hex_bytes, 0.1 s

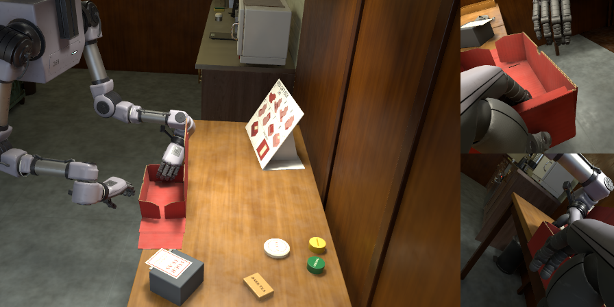R -356 933 1308, 16 91 37, 36 -41 84, 44, tips 15 17 124, 23 76 126, 5 76 125, -13 76 122, -34 77 109. L -234 949 1506, -40 91 -7, 0 7 100, 2, tips 18 -41 122, 21 -58 125, 5 -58 124, -12 -58 120, -31 -61 109. Base. Camera 1763, 2 49 87, 100 -5 0

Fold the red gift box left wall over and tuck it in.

8008008008008008008A3800800800800800800800800800800800800800800800800800800800800800FFB800800800800800800800800800800800800800800800800800800
